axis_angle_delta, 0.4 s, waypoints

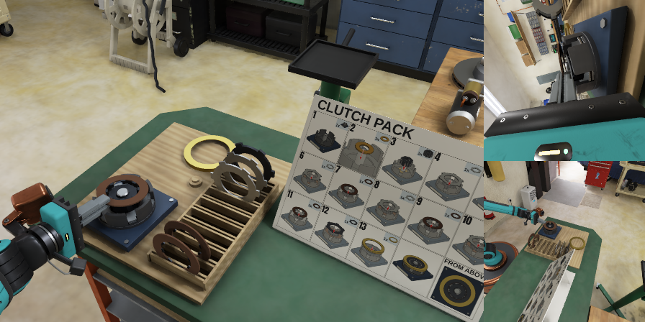R 572 300 993, 99 2 -14, -14 0 -99, 2. Base. Camera 239 -284 1629, 62 44 -65, 57 -82 -1

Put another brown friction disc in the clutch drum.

position: -0.4 0.0 -1.0; rotation: 0.33 -0.94 0.03 1.1; gripper: 0.0
